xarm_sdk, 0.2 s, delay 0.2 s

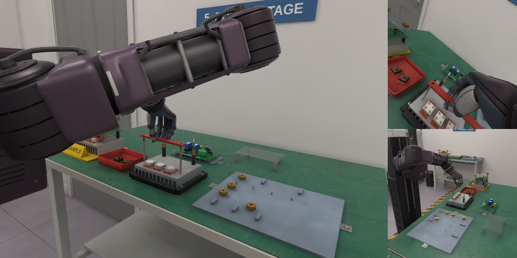R 442 -3 129, 1 14 -99, 99 15 4, 9, tips 13 28 104, 18 50 105, 4 49 105, -11 47 102, -23 47 92. Base. Camera -59 -476 324, 80 55 -24, 57 -82 2
arm.set_servo_cartesian([441.9, -3.0, 129.4, 178.0, -7.6, 98.9])
arm.set_gripper_position(94)
arm.move_thumb(13.1, 28.5, 104.1)
arm.move_index(17.6, 50.5, 105.4)
arm.move_middle(3.9, 49.4, 105.0)
arm.move_ring(-10.7, 47.4, 102.2)
arm.move_little(-23.0, 47.1, 91.8)
base.move(0.0, 0.0, 0.0)

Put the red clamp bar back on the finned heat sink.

arm.set_servo_cartesian([442.0, -3.1, 124.5, 178.0, -7.6, 98.9])
arm.set_gripper_position(0)
arm.move_thumb(12.1, 46.0, 97.1)
arm.move_index(17.2, 39.4, 101.4)
arm.move_middle(3.4, 45.6, 102.7)
arm.move_ring(-10.3, 44.0, 100.7)
arm.move_little(-22.7, 46.9, 91.8)
